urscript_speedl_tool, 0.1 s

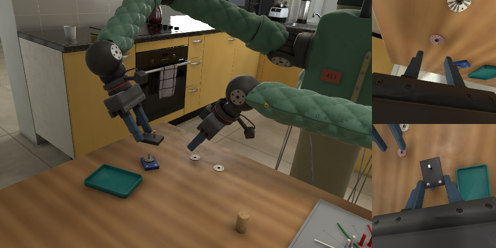R -90 354 674, 47 87 -16, -32 -1 -95, 40. L 55 401 723, -48 84 26, -49 0 -87, 44. Camera 455, 3 43 90, 100 -6 0

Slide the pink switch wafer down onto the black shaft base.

speedl(in_tool([-0.001, 0.000, 0.000, 0.00, 0.00, 0.00]), a=5) # right
rq_move(185) # right
speedl(in_tool([0.023, -0.001, 0.018, 0.00, 0.00, 0.00]), a=5) # left
rq_move(154) # left
